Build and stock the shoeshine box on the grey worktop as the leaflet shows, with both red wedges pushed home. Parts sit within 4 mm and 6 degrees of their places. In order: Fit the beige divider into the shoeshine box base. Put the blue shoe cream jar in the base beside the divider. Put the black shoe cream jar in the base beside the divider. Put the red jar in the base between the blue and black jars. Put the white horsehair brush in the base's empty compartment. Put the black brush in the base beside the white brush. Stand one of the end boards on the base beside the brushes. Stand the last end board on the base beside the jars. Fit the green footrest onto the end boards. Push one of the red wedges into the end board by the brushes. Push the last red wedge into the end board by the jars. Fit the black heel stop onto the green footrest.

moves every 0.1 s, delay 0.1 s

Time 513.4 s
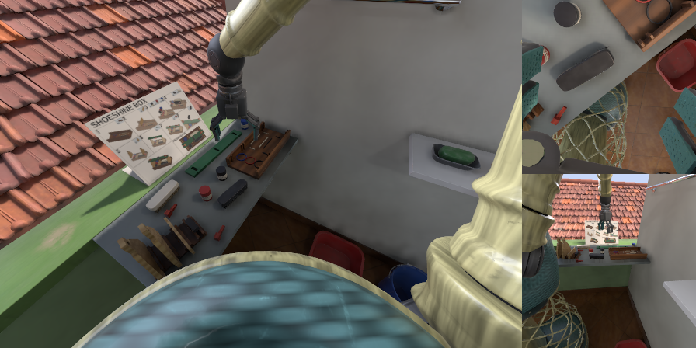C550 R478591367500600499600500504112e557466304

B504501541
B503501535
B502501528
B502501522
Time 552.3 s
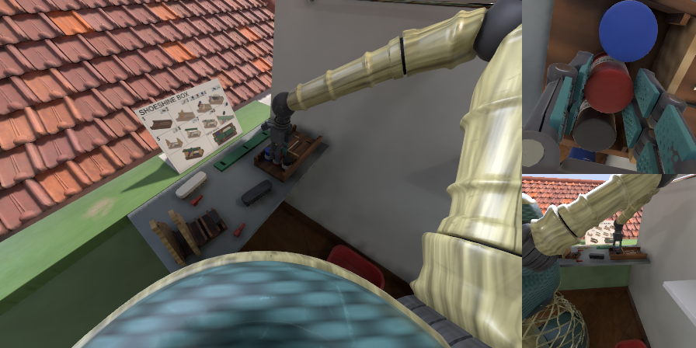C550 R517635394499600501564500577041e604514338

hold
R500499500
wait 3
R499500500500500500510
R500501500500500500509
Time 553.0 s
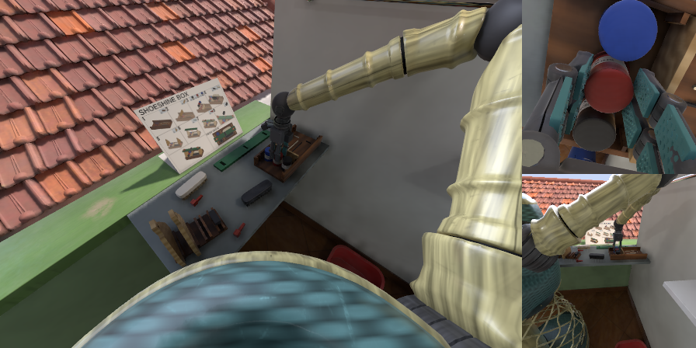C550 R517635394499600501564500577041e604513338

hold
hold
hold
hold
R500490499
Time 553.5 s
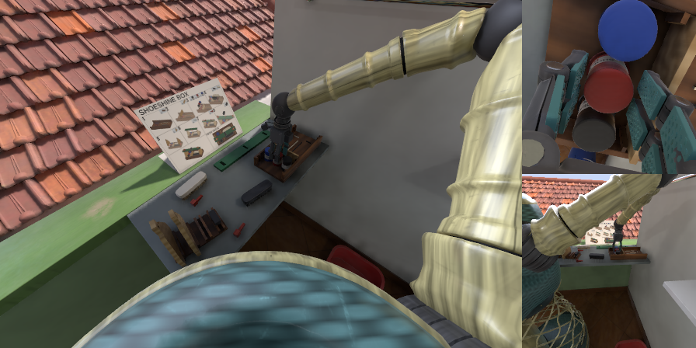C550 R517635394499600501564500577050e604514338

R498480499
R489471496500495500500e499490494
R478468492500489500500e495490496
R465473487500482500500e486491501
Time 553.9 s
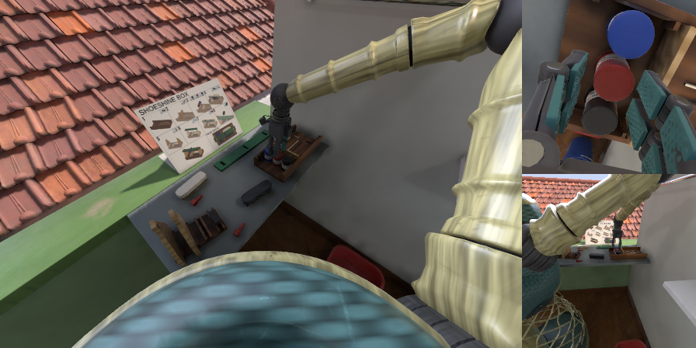C550 R514625393499600501560500580050e604510336

R455481483500477499500e477494507
R449489481500475499500e471498512
R448494481500474500522e468501514
R449497481500473500500e467504514
